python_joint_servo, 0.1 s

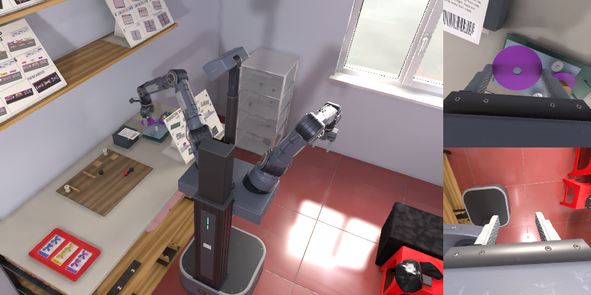R joints -16 -11 -29 112 -26 74 -6, 296 -365 306, 0 0 -100, -1 -100 0, 62. L joints 45 37 -39 74 20 57 28, 240 689 120, 0 0 -100, 94 35 0, 84. Torso joints 536. Base. Camera -1192 -511 1441, 69 33 -64, 46 -89 4
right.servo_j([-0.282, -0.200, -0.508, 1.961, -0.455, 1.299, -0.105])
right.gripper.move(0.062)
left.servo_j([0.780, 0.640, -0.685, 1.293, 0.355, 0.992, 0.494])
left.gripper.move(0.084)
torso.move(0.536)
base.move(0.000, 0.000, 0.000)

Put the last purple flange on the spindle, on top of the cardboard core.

left.servo_j([0.703, 0.686, -0.666, 1.223, 0.321, 1.022, 0.522])
left.gripper.move(0.070)
